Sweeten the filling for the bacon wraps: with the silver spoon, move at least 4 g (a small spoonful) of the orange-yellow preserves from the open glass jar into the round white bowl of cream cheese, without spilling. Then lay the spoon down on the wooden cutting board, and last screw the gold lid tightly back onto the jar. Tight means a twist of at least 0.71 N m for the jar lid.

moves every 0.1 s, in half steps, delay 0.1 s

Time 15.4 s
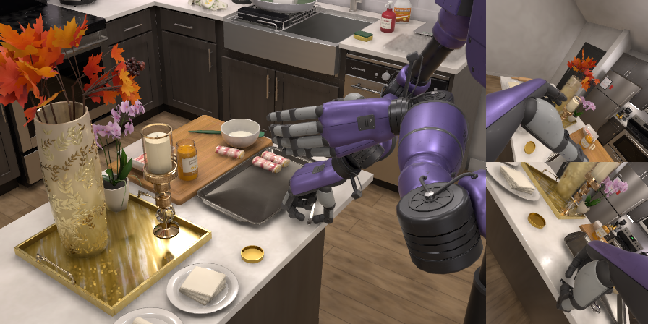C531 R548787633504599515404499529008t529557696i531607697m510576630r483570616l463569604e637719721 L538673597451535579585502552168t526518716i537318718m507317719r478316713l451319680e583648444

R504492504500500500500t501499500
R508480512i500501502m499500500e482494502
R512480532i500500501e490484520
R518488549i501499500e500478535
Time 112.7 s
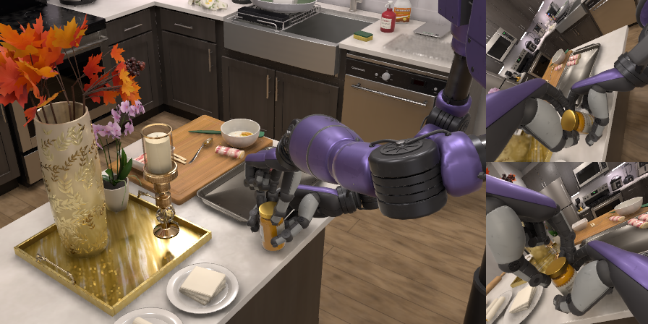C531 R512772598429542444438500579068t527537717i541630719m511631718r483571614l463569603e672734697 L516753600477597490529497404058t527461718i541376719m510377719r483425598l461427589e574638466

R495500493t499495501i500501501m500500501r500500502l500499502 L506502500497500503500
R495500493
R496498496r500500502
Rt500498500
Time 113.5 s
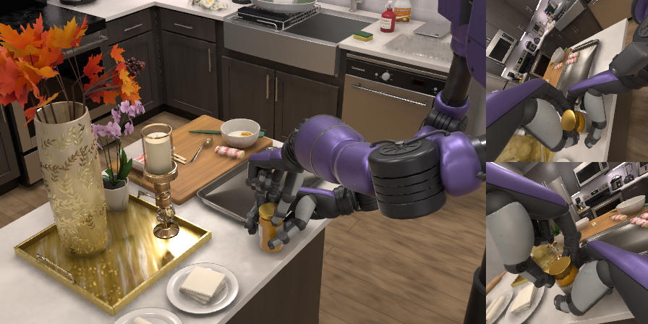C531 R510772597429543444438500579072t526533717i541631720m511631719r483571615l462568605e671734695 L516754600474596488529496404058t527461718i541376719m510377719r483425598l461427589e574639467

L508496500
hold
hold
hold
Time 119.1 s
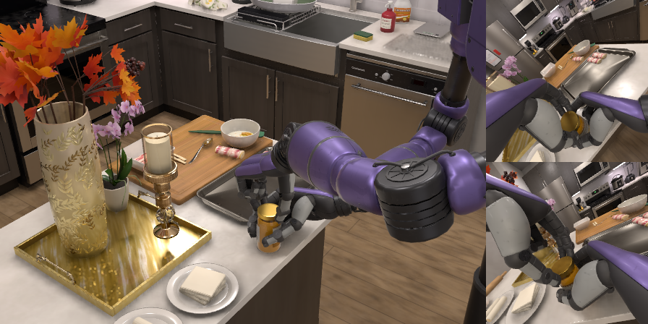C531 R509772596429542444438500578034t526551717i542607718m511616718r483570609l463570598e669734695 L515752600500600500562500421059t525461717i542377719m511374719r483429604l463429595e577647462

Rm499492497r500501495l500501496 Lt504476496r499499496l500499496
Rr500501495l500501496
Rr500501495l500501496 Lr499498497l500499497
L504500498499500499500
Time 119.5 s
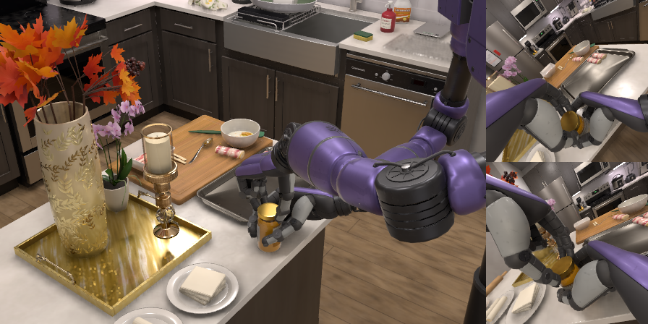C531 R509772596429542444438500578033t525552716i541607718m511615718r483571602l462572593e669734695 L515752600500600500562500421059t525461718i542376719m510374719r482428600l462428591e577647462

Rt504520495r499502497l500501497 L504500498499514499500t504476495r500497498l500499499
L504502498499530499500
L504500498500536500500
Rr499503499 L503500500500536500500
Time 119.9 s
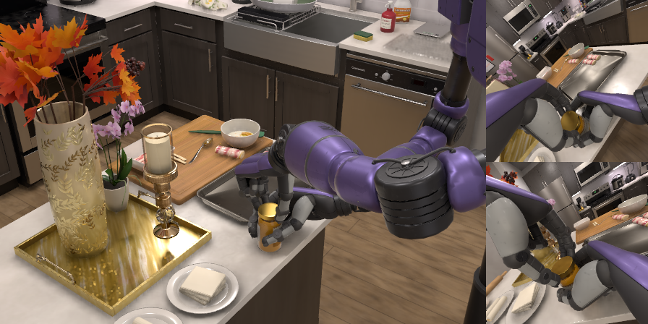C531 R509772596429542444438500579031t527552716i541606718m511614717r483573599l462573589e670734694 L515752600500600500549500413059t529461718i541376719m510375719r483425598l461427589e576644463

L504500498500538500500t498476495i499513498
L504498498500538500500t495477495i499514497
L506498500501524499500
Rt499519495i499493498 Lt490478495m501510497
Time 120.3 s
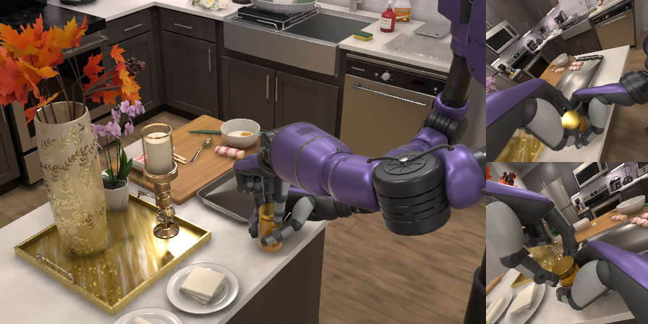C531 R509772596428542446440499580029t529553716i540604717m511613717r482576598l461573589e670735693 L515752600500600500527500404059t535460718i541374720m510376719r483425598l461427589e576645464

L504498498500504500500
Lt489478495
Rt497519495i500494499
Lt488478495
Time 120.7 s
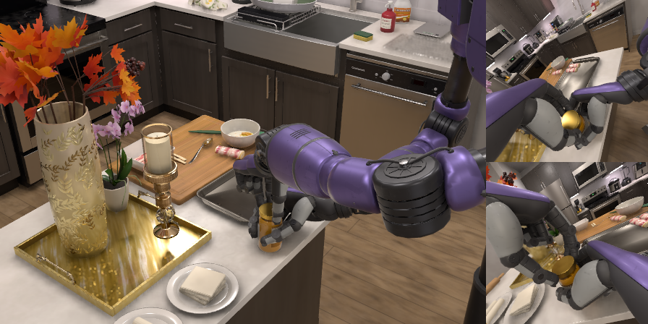C531 R508772596427543446440499580029t529553716i540604717m511612717r482576597l461573589e670735692 L515752600501600501524500403059t534460718i541374720m510376719r483425598l461427589e576646465

L504500498499516501500
L506500500499526501500t487478494e500528535
L504500501499532499500
L503498500499532499500
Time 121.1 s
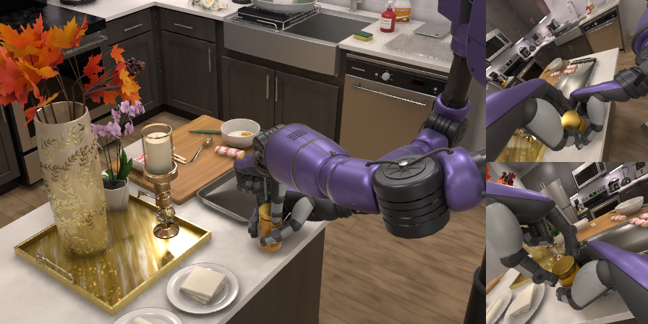C531 R508772596427543447441499580029t529553716i541605718m511613717r482576597l461573589e670735692 L515752600500600501517501401059t533460718i541374720m510376719r483425598l461427589e576647466

Rt496519495 L503498497500522500500t487478495
L503498497499512501500
hold
Rt495518495
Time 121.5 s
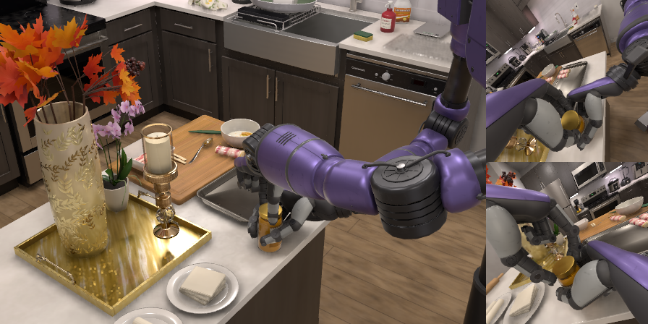C531 R508772596427543447441499581029t529553716i541605718m511612717r482576597l461573589e670735692 L515752600500600501504501400059t531460718i541374719m510376719r483425598l461427589e577650469

Lt492483497i500511498m501508498
Lt496493499i500504499m500503499
Lt500501500i500499500m500499500
Lt500502500i499498500m500498500
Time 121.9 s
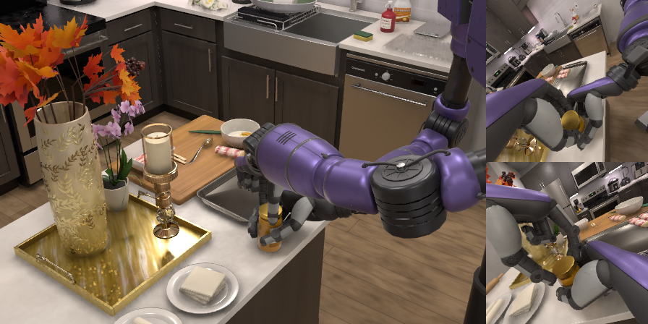C531 R508772596427543446441499580029t528553716i541605718m511612717r482576598l461573589e670735692 L515752600500600500504500400061t531461718i542373720m510375719r483425598l461427589e576649469

Lt501503500i499498500m500497500
Lt500504500i500497500m500496500
Lt498505500i500496500m501494501r500501503l500501503
Rt495518495 Lt496504500m501493501r500504511l501504509
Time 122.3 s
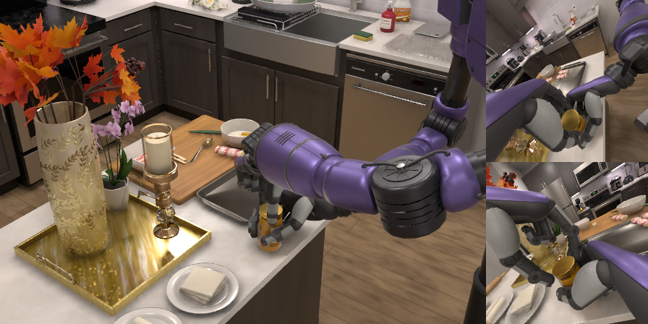C531 R509772596428542445439500579029t528553716i541605718m511612717r482577598l461573589e670735694 L515752600500600500502500400066t531464718i541370720m510373719r483425598l461427589e576650469

Li501497500m501493501r500502508l501502506
Lt497501500r500505507l502504506
Lm501494501r500503506l502503505
Lm501494501l502502505
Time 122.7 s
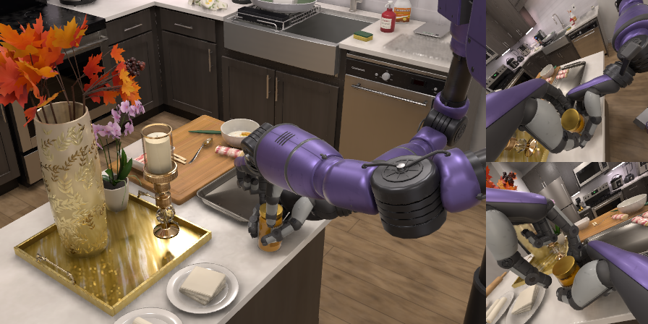C531 R509772596428541444438500579029t528553716i541605718m511613717r482577598l461573589e670735694 L515752600500600500502500400073t528468718i542367720m511370719r483429607l462431597e576650469

Lr500500504l501500503
Lr500499503l500499502
L506496503500500500500m501494502l500499502
L506480503500496500500i500500499r500499502l500499502
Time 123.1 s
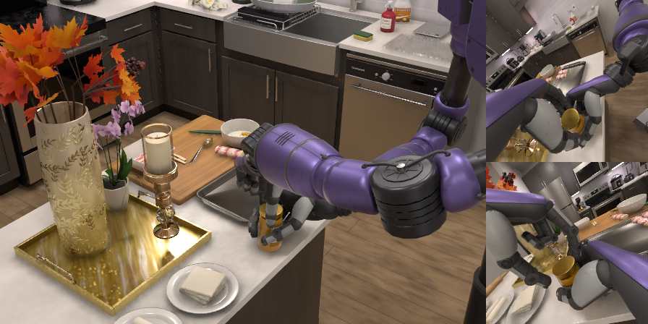C531 R509772596428541444438500579029t528553716i541605718m511613717r482577598l461573589e670735694 L515752600500600500502500400074t527468718i542366720m511369719r483431614l463433602e576650469

Rt494518494i499494498m500495498 L506458503500494500500
Rt493516496i499495499m500496499r500499499 L508434494499486501500i500502500
Rt493510497i499498499m500499499 L512424481497478500500m499503499e493450472
Rt493513496i499497499m500498499 L517430464499472499500m499504499e498446455
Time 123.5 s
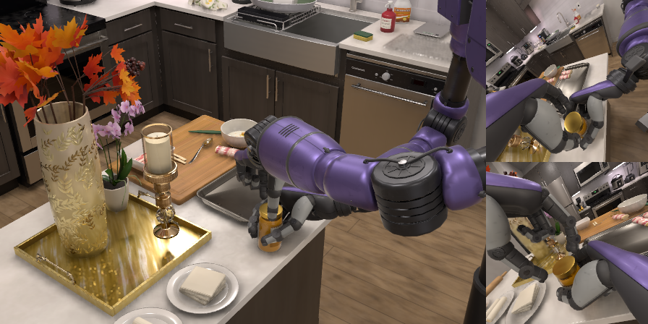C531 R508772596429542444438500579029t527553716i541605718m511612717r482577598l461573589e669734694 L516743599500600500511500401077t527468718i542367719m512363721r483430616l463432604e575640462

R504498501t494516496i499495499m500496499 L522440455501468499500i500501500m499504499e504452445
R504486501t495519495i499494499m500495498 L526448451501466499500
R503470500e470500500 L526448451500466497500
R503444500 L526450451497468497500
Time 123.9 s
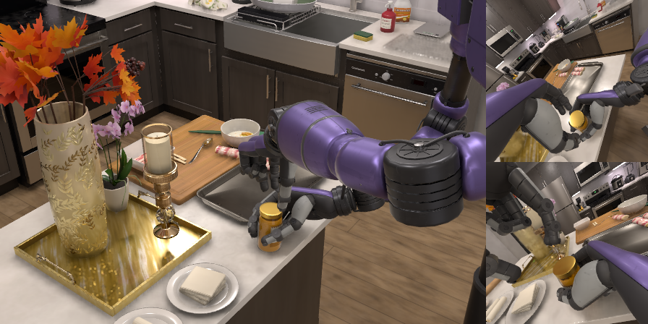C531 R509771596429542444438500579029t526553716i541605718m511613718r482577598l461573589e669734695 L519732591499600501533501406074t527468718i542368719m511367719r483430616l463432604e577629450

R500420503 L525454455497472497500
R486418522501500499500 L524464462496476496500
R467428543501502499500 L517474469496482496500
R448456566500504500500 L509488484496492496500
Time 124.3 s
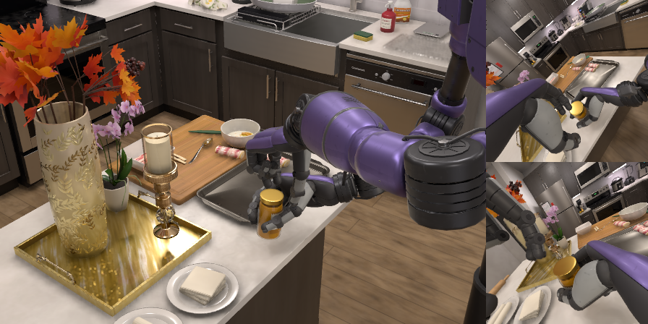C531 R507757599428543445439500579029t525553716i541604718m511613718r482577598l461573589e666733699 L524720580499600502556502417074t527468718i542368719m511368719r483430616l463432604e581621436

R439478580500504503500
R439492585500506503500
R441492587501506501500
R441490584503508500500
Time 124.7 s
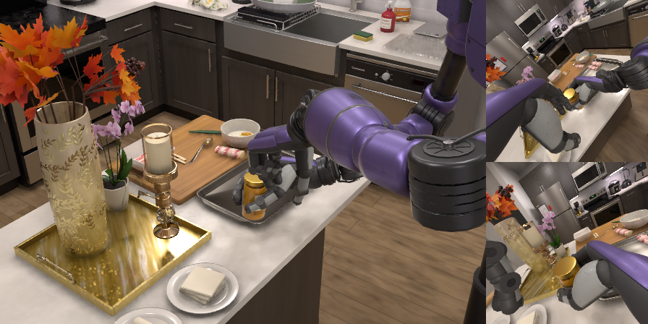C531 R494753615426542447442500581029t525553716i541604718m511613718r482577598l461573589e659730708 L524720579500600501557500418074t527468718i542368719m511368719r483430616l463432604e581621437

R441490584503508500500
R441492584503508500500
R438490587503510500500
R439490585501510499500
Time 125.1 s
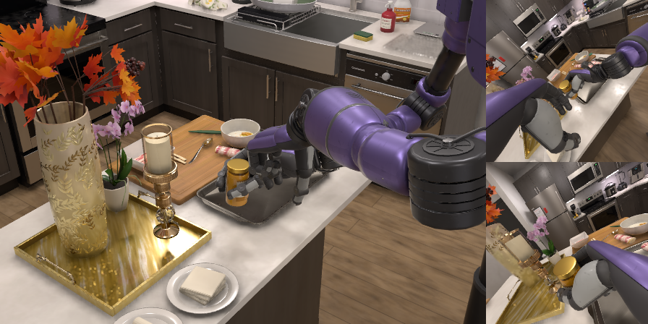C531 R480753633424542450445500584029t525553716i541604718m511613718r482577598l461573589e653726714 L524720579500600500557500418074t527468718i542368719m511368719r483430616l463432604e581621437

R442490585501510499500
R441490584503508500500
R439490585504510498500t498518495m499494497
R441490587504510498500
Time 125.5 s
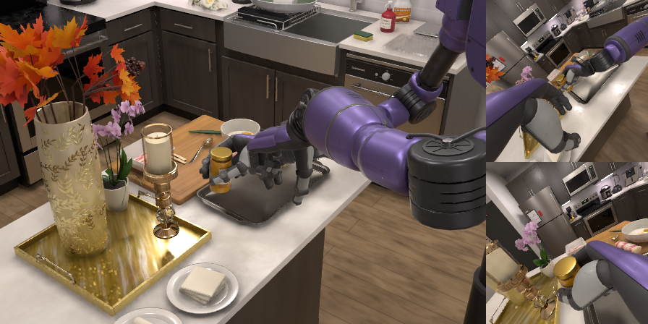C531 R468752649422542453449500586029t525553716i541604718m511613718r482577598l461573589e647724718 L524720579500600500557500418074t527468718i542368719m511368719r483430616l463432604e581621437

R442490585503510497500
R442490585501508499500
R441488584503508500500
R441490587504510498500
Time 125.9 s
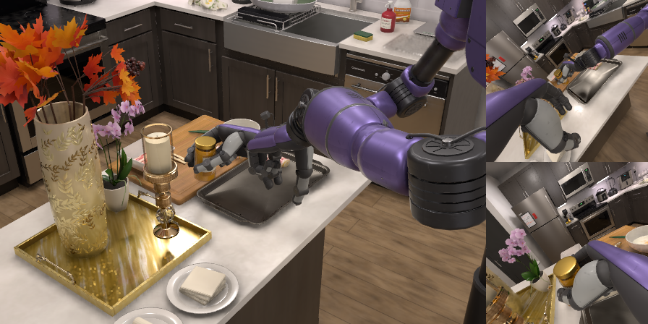C531 R453752669420542458453500588029t525553716i541604718m511613718r482577598l461573589e638718724 L524720579500600500557500418074t527468718i542368719m511368719r483430616l463432604e581621437

R442494582503510497500
R454510569503510497500
R470530551
R489542527
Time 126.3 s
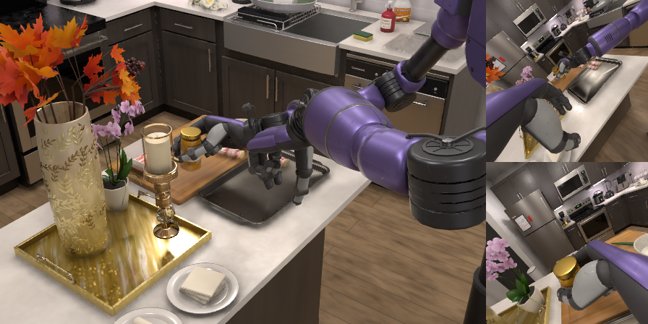C531 R441753684418542461457500590029t526553716i541604718m511613718r482577598l461573589e632716725 L524720579500600500557500418074t527468718i542368719m511368719r483430616l463432604e581621437

R501542511
R504524501
hold
hold
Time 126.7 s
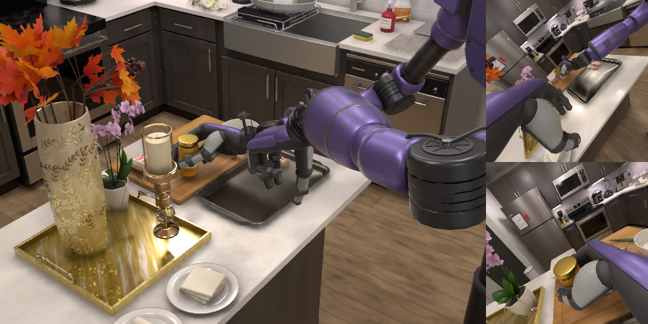C531 R439762687418542462458499591029t525553716i541604718m511613718r482577598l461573589e631718721 L524720579500600500557500418074t527468718i542368719m511368719r483430616l463432604e581621437

hold
hold
hold
R503506500503502494500
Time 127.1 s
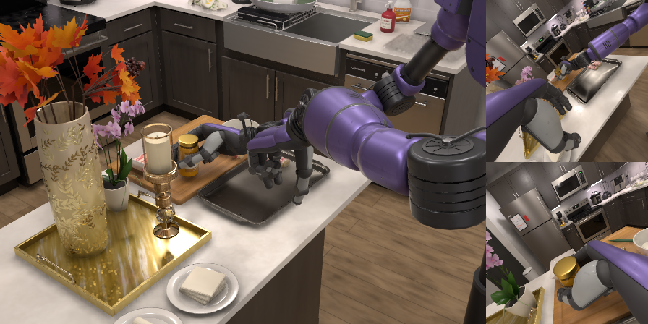C531 R439762687417543463459499591029t525553716i541604718m511613718r482577598l461573589e631718720 L524720579500600500557500418074t527468718i542368719m511368719r483430616l463432604e581621437

R501514499504500493500
R501514499503500494500
R501508501
R506506500
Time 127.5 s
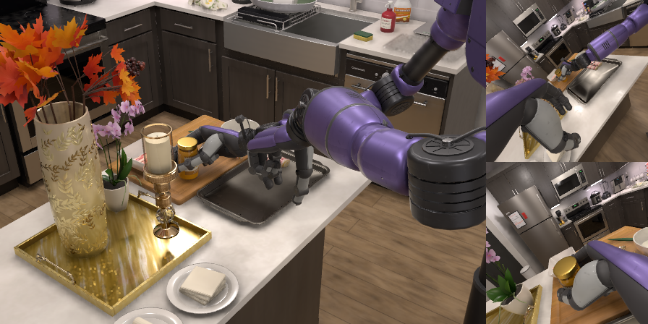C531 R439765687419545464459499591029t525553716i541604718m511613718r482577598l461573589e629718720 L524720579500600500557500418074t527468718i542368719m511368719r483430616l463432604e581621437

R506506500
hold
hold
L504500501
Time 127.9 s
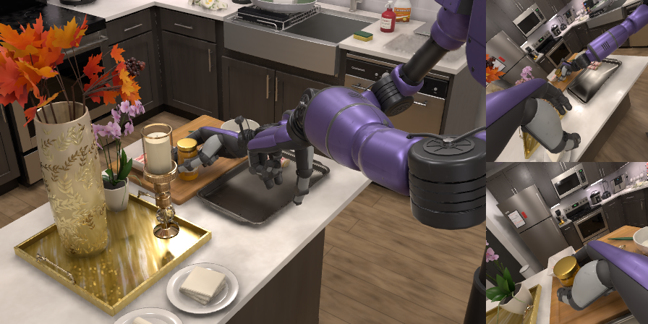C531 R439766687419546464459499591029t526553716i541605718m511612718r482576598l461573589e629717720 L524720579500600500557500418074t527468718i542368719m511368719r483430616l463432604e581621437

hold
R507506498t498513497i500496499m500496498
R507504498t499504499i500498499m500498499l500500501
R506500500t500499500i500501500m500501500r500500501l500500501
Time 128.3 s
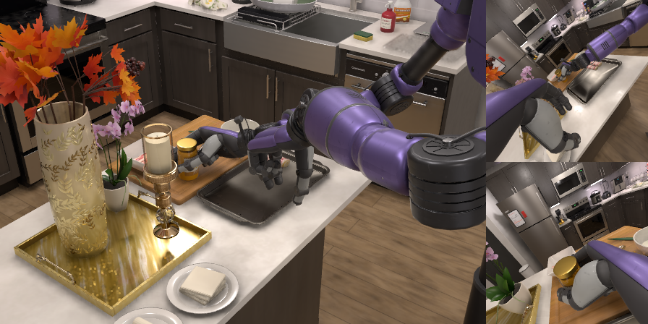C531 R439766687419547464459499591029t527553716i541605718m511613718r482576598l461573589e628717720 L524720579500600500557500418074t527468718i542368719m511368719r483430616l463432604e581621437

Rt499498500i500502500m500502500r500501500l501500500
Rt499497500i500503500m500503500r500501500l501500500
R506498500500500503500t499496500i500503500m500504500r500500499
Rt500487500i499513500m500513500r500496506l502497504
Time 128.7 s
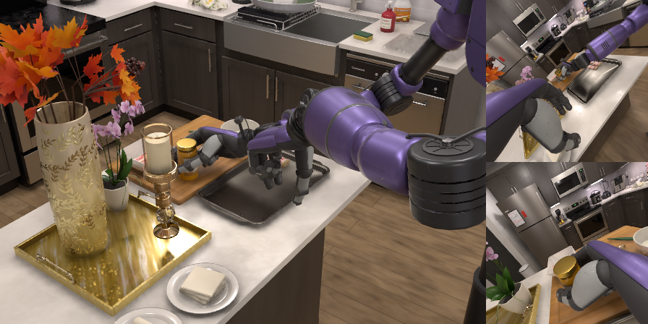C531 R439767687419546464459499591037t526550716i541609718m511616718r482577598l461573589e629717720 L524720579500600500557500418074t527468718i542368719m511368719r483430616l463432604e581621437

Rt500479501i500527500m499518500r500494512l501498505
Rt500477501i500529500m500523501r500497509l501497510
Rt500485501i501520501m500513501r500496508l501499506
Ri500507501r500498508
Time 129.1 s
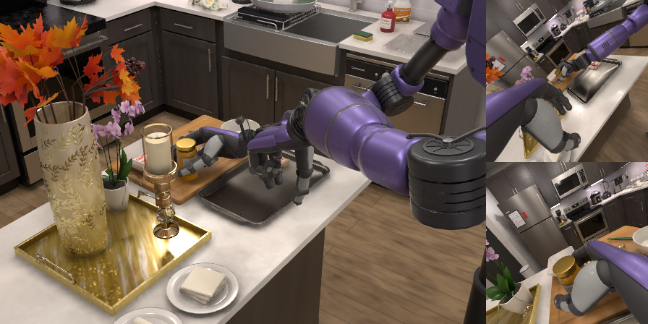C531 R439766687419546464459499591086t526527717i541638719m511639719r482572608l462569597e629718720 L524720579500600500557500418074t527468718i542368719m511368719r483430616l463432604e581621437

Rr500498509l501500503
Ri500499500r500501508
Rr500502506l501500503
Rl501500503
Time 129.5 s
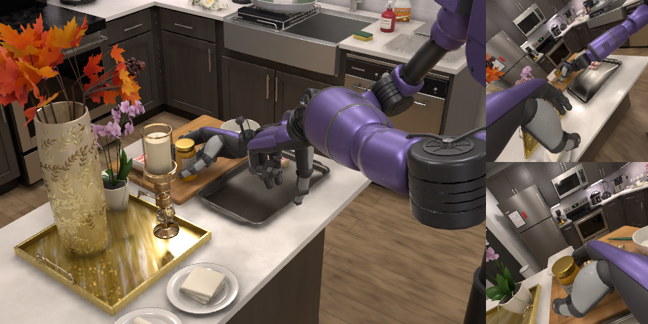C531 R439766687419546464459499591092t526523718i541641720m511641719r483569618l462569601e629718720 L524720579500600500557500418074t527468718i542368719m511368719r483430616l463432604e581621437

Rr500501501
R504498501l500499502
R516492506r500500499
R530486514r500500497
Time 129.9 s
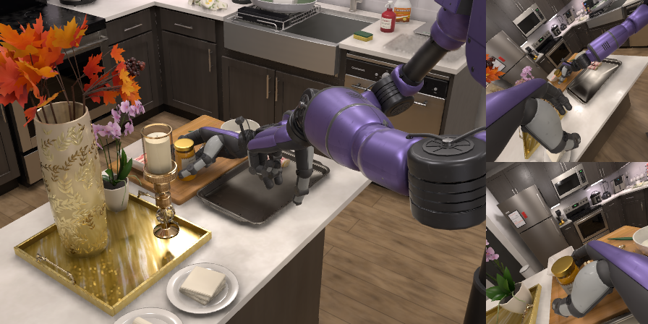C531 R439766687419546464459499591092t526523718i541641719m511641719r483571620l463568604e630718720 L524720579500600500557500418074t527468718i542368719m511368719r483430616l463432604e581621437

R539480519r500500496
R545476522
R549464523
R555452525
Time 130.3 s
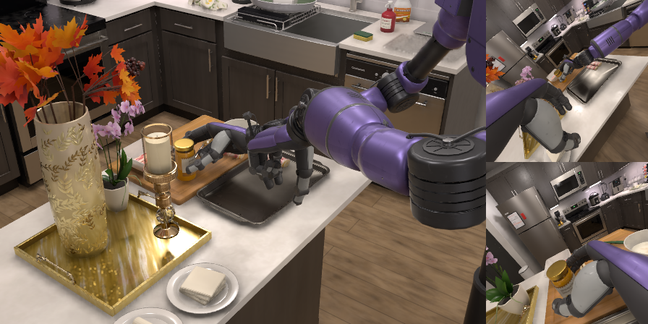C531 R448762691419546465459499591092t526523718i541641719m511641719r483571616l462568604e638716728 L524720579500600500557500418074t527468718i542368719m511368719r483430616l463432604e581621437

R558440528
R560432529
R557430527
R552436523
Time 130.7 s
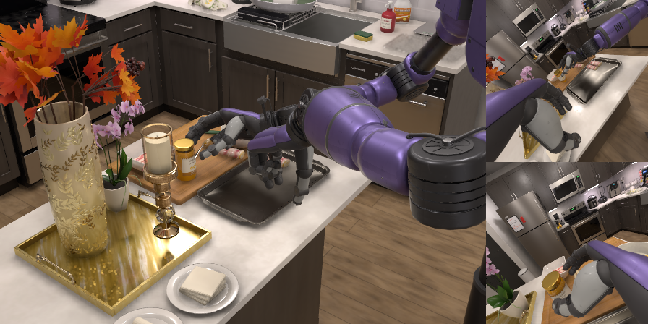C531 R460749697419546465460499592092t526523718i541641719m511641719r483571616l462568604e648709741 L524720579500600500557500418074t527468718i542368719m511368719r483430616l463432604e581621437

R542450519
R532464515
R519480509
hold
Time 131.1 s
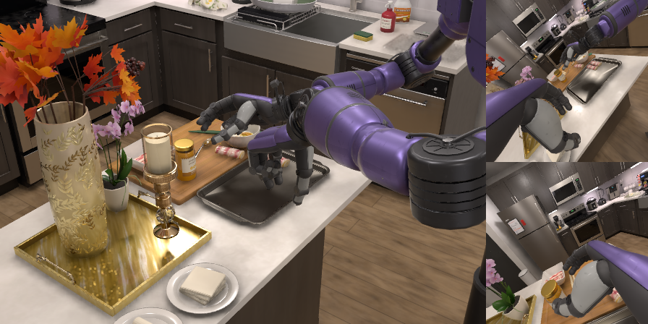C531 R468740700419547465459499591092t526523718i541641719m511641719r483571616l462568604e653704748 L524720579500600500557500418074t527468718i542368719m511368719r483430616l463432604e581621437

R503498500
hold
hold
hold
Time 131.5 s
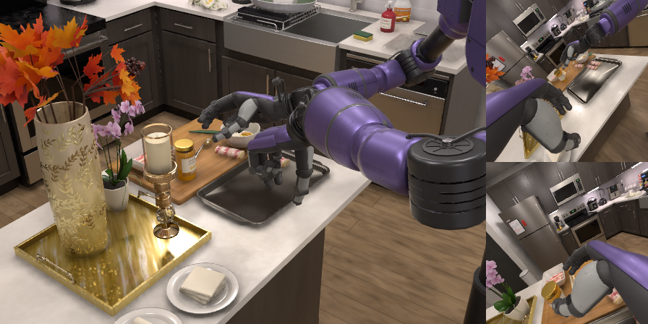C531 R468739700419546464459499591092t526523718i541641719m511641719r483571616l462568604e653703749 L524720579500600500557500418074t527468718i542368719m511368719r483430616l463432604e581621437

hold
R504498501
hold
hold
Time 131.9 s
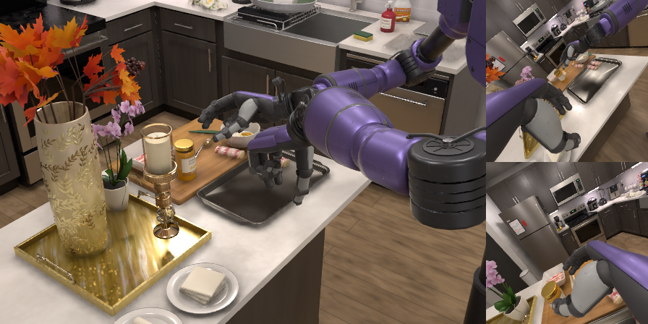C531 R469739700419546464459499591092t526523718i541641719m511641719r483571616l462568604e654703749 L524720579500600500557500418074t527468718i542368719m511368719r483430616l463432604e581621437

hold
hold
hold
hold
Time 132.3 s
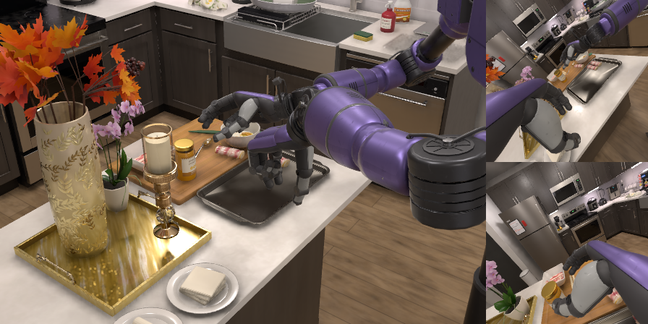C531 R469739700419546464459499591092t526523718i541641719m511641719r483571616l462568604e654703749 L524720579500600500557500418074t527468718i542368719m511368719r483430616l463432604e581621437

hold
hold
hold
hold
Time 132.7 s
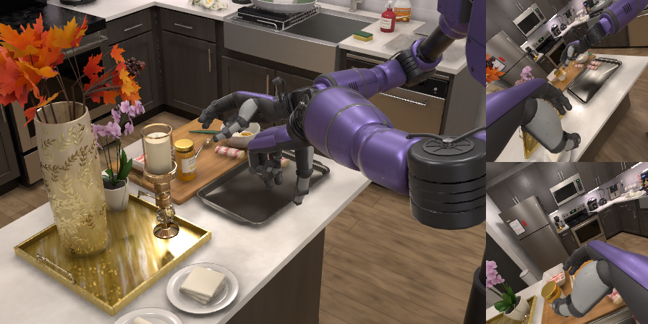C531 R469739700419546464459499591092t526523718i541641719m511641719r483571616l462568604e654703749 L524720579500600500557500418074t527468718i542368719m511368719r483430616l463432604e581621437

hold
hold
hold
hold
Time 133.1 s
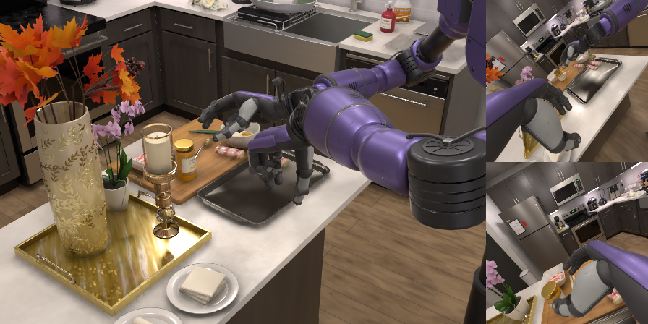C531 R469739700419546464459499591092t526523718i541641719m511641719r483571616l462568604e654703749 L524720579500600500557500418074t527468718i542368719m511368719r483430616l463432604e581621437

hold
hold
hold
hold
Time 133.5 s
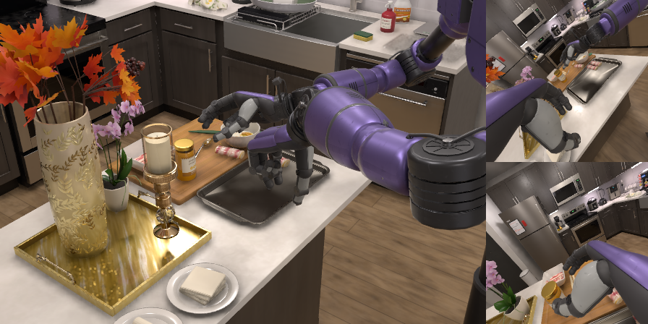C531 R469739700419546464459499591092t526523718i541641719m511641719r483571616l462568604e654703749 L524720579500600500557500418074t527468718i542368719m511368719r483430616l463432604e581621437

done
